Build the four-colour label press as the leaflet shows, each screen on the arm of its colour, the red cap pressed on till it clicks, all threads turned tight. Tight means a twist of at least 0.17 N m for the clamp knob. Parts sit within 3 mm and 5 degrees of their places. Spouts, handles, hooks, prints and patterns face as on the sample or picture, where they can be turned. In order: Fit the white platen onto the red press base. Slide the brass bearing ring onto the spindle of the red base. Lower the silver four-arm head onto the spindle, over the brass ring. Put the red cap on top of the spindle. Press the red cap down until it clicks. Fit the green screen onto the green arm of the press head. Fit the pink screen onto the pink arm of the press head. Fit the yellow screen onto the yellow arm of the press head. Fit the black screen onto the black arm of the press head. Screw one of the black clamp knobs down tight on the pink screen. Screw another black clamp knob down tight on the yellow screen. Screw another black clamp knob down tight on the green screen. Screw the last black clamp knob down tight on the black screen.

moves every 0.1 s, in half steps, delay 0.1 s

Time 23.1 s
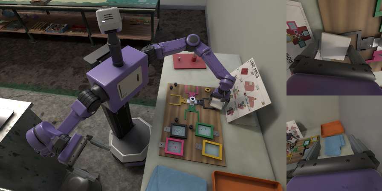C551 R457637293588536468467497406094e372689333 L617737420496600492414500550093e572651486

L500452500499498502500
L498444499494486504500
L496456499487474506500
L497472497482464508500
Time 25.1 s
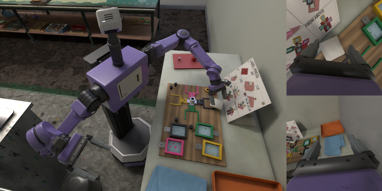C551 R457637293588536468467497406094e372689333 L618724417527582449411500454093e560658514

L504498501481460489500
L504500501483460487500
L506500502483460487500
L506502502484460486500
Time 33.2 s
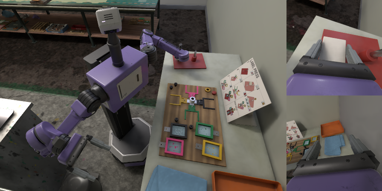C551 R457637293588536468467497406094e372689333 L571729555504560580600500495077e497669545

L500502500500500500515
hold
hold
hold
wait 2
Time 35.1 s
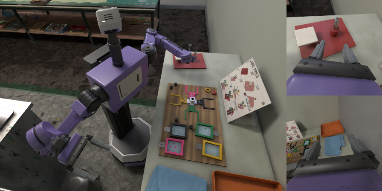C551 R457637293588536468467497406094e372689333 L591717525543563565583500445059e506669545

L545506408497546501500
L543506407497546501500
L541508406497546503500
L539510406497546503500
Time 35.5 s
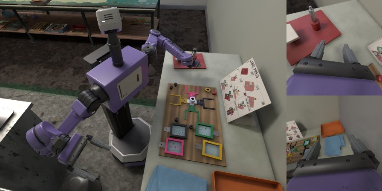C551 R457637293588536468467497406094e372689333 L599718509558564550565500424059e512671544

L537512407497544503500
L535514406497544501500
L533516406497546501500
L530518402499546502500
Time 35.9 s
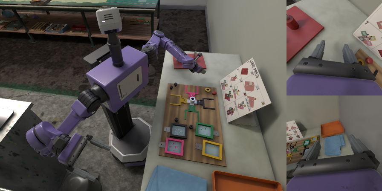C551 R457637293588536468467497406094e372689333 L606720493568566532542500409059e520672542

L528520402499546504500
L525522403499544504500
L525526405499544504500
L521530414499540502500
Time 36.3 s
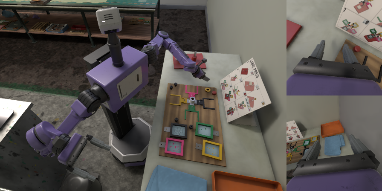C551 R457637293588536468467497406094e372689333 L611723475573567512516500401059e528672539

L518532423499536502500
L511534442499528502500
L506534460499520502500
L501524479
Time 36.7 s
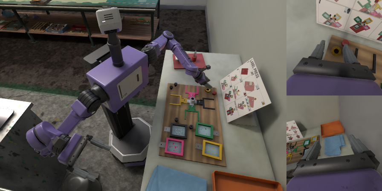C551 R457637293588536468467497406094e372689333 L615729461573568496494501400059e536671535

L501512492
hold
hold
hold
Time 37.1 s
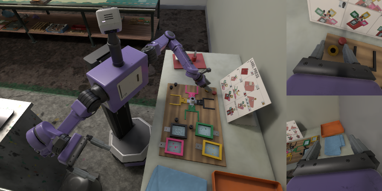C551 R457637293588536468467497406094e372689333 L615732458573568492489500401059e538670534

L500518500
L500536500
L500538500
L500528500
hold
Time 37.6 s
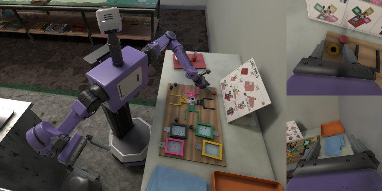C551 R457637293588536468467497406094e372689333 L615736458573568493490500401059e540670533

hold
hold
L500500500500500500460
L500500500500500500460
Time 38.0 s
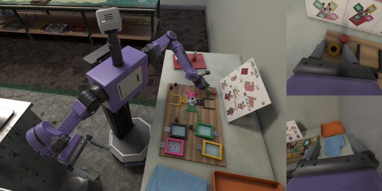C551 R457637293588536468467497406094e372689333 L615738458573568492490500401059e541670533

L500500500500500500460
L500500500500500500490
L500500500500500500490
L500500500500500500490
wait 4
L500474506500498500500e488498508
L499446519500494500500
L497424548500484500500
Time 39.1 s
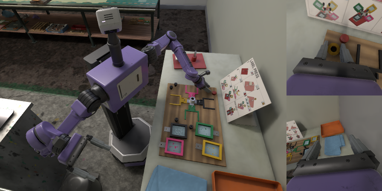C551 R457637293588536468467497406094e372689333 L615737459573568493490500401040e540670533

L494418579500474500500
L492424608500464500500
L490432624500458500500
L491442633500454500500
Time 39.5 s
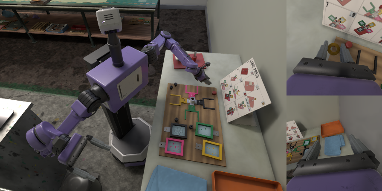C551 R457637293588536468467497406094e372689332 L614724470573568502503500400040e529672539

L489448639500454500500
L486454640500452500500
L486460642501452498500
L485464644503450499500e449490511
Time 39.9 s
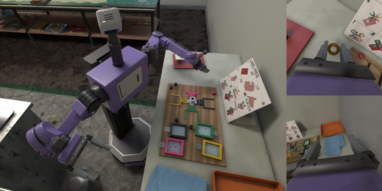C551 R457637293588536468467497406094e372689332 L612714494570569521529499404040e516674543

L487468644503450499500
L485472644502450501500
L486476642500450500500
L485482637500452500500
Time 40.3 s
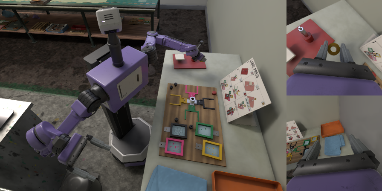C551 R457637293588536468467497406094e372689332 L609708518561568540556500417040e507673544

L485486627500456500500
L486494612500462500500
L488502596500468500500
L490512573503474499500
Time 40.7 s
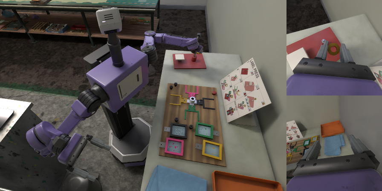C551 R457637293588536468467497406094e372689332 L607706541548569555576499435040e504672545

L493518553503480499500
L495514530
hold
hold
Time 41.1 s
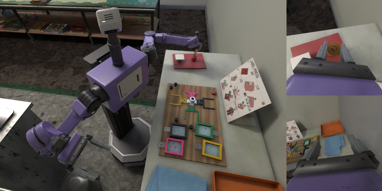C551 R457637293588536468467497406094e372689332 L605708552540568561584500445040e503673544

L500500500
hold
L500502500
L498514499
L498526499
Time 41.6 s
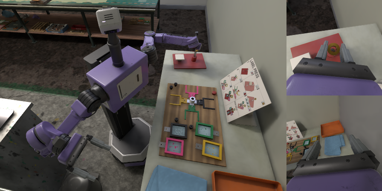C551 R457637293588536468467497406094e372689332 L605709552540568561584500445040e503673544

L498528499
L500522500
L500516500
L498516499
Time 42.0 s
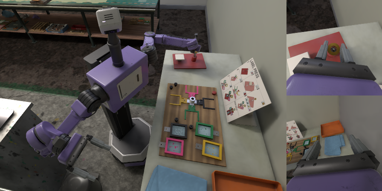C551 R457637293588536468467497406094e372689332 L605713552540568561584500445040e503674544

L499522497
L501530498
L500536500
L500536500
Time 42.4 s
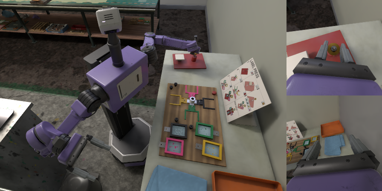C551 R457637293588536468467497406094e372689332 L605717552540568561584500445040e503675544

L500536500
L500534500
L500526500
L500518500
